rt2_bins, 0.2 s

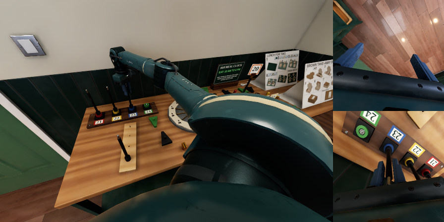R 621 -398 153, 0 0 -100, -21 98 0, 19. L 291 439 221, 0 0 -100, -12 99 0, 110. Base. Head -53 40. Camera 80 -68 501, 46 -61 -64, -80 -60 0

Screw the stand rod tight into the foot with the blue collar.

0 128 128 128 128 128 128 195 128 128 128 128 128 128 0 128 128 128 128 128
